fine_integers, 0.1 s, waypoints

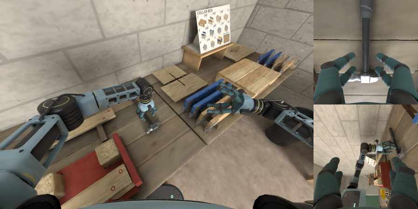R 458 -253 231, 26 97 0, 0 0 -100, 112, tips 19 -66 131, 19 66 131, -19 66 131, -19 -66 131. L 520 58 21, 0 0 -100, 56 -83 0, 46, tips 19 31 131, 19 -31 131, -19 -31 131, -19 31 131. Base. Head 0 50. Camera 130 -2 592, 64 0 -77, 0 -100 0
45812,-25330,23071,-15596,2056,-2072,11170,1886,-6634,13107,1857,6627,13101,-1857,6624,13116,-1857,-6596,13090,51984,5802,2131,-29991,-9202,21,4572,1857,3060,13091,1857,-3132,13126,-1857,-3131,13125,-1857,3086,13122,0,0,0,16,8801

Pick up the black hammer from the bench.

45817,-25333,23068,-15594,2056,-2071,11170,1881,-6551,13144,1857,6620,13106,-1857,6621,13119,-1857,-6590,13095,51790,5707,-331,-30006,-9377,-6,3055,1857,2660,13091,1857,-2432,13027,-1857,-2431,13025,-1857,2386,13022,-8,-3,2,4,8805
